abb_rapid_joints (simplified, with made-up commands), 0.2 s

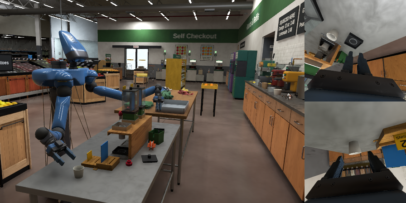R joints 68 36 79 46 -80 -51, 466 -758 79, 83 -15 -54, 18 98 0, 74. L joints 15 69 46 36 -108 -60, 753 263 185, 18 -53 -83, 87 48 -12, 18. Torso joints 423. Base. Camera 1196 -1803 634, -24 96 -18, 97 24 3
T_ROB_R: MoveAbsJ [68.4,36.2,79.5,46.4,-80.3,-51.1], v10, fine, tool0;
T_ROB_R: g_MoveTo 74.2;
T_ROB_L: MoveAbsJ [14.6,68.7,46.5,35.8,-108.4,-59.9], v10, fine, tool0;
T_ROB_L: g_MoveTo 17.7;
Set_torso [422.7];
Set_base [0.0,0.0,0.0];

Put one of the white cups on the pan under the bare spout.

T_ROB_L: MoveAbsJ [14.5,66.0,45.9,38.4,-106.2,-65.5], v200, fine, tool0;
